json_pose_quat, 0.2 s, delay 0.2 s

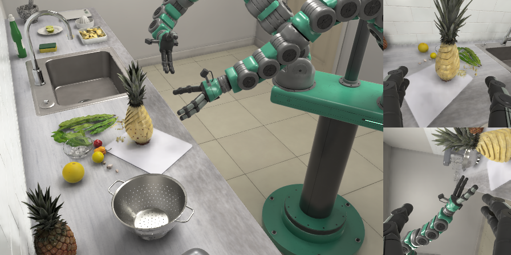R 428 -592 1061, 73 68 0, 13 -15 -98, 118, tips 0 -68 146, 12 67 147, -12 67 147. L 587 -468 972, 58 -73 -35, -78 -62 0, 126, tips 0 75 145, 12 -74 147, -12 -74 147. Camera 1517 99 1645, -71 -40 -58, -48 87 -1
{"right": {"position": [0.428, -0.592, 1.061], "rotation": [0.616, -0.675, 0.215, -0.345], "gripper": 0.118, "thumb": [0.000, -0.068, 0.146], "index": [0.012, 0.067, 0.147], "middle": [-0.012, 0.067, 0.147]}, "left": {"position": [0.587, -0.468, 0.972], "rotation": [0.247, 0.740, -0.360, 0.512], "gripper": 0.126, "thumb": [0.000, 0.075, 0.145], "index": [0.012, -0.074, 0.147], "middle": [-0.012, -0.074, 0.147]}}

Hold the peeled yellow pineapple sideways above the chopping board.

{"right": {"position": [0.436, -0.611, 1.046], "rotation": [0.713, -0.579, 0.299, -0.260]}, "left": {"position": [0.613, -0.500, 0.958], "rotation": [0.248, 0.737, -0.358, 0.517]}}
